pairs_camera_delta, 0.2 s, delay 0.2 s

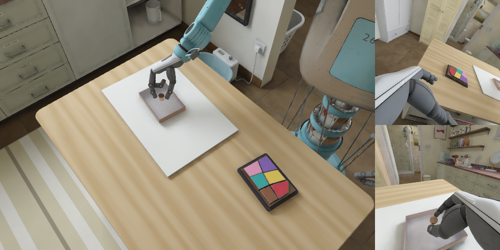R -86 -100 1029, -7 94 32, -99 -9 7, 13, tips 15 28 125, 16 67 126, 7 43 74. L 476 83 824, -65 -19 73, 45 -88 16, 96, tips 15 12 123, 21 -106 124, 4 -106 125. Base. Camera 1667, 0 -57 -82

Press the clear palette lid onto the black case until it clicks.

R: grip=-13 thumb thumb_x=+0 thumb_y=+7 thumb_z=+0 index index_x=+1 index_y=-11 index_z=+0 middle middle_x=-1 middle_y=+0 middle_z=+0 | base forward=+0 left=+0 turn_left=+0.0
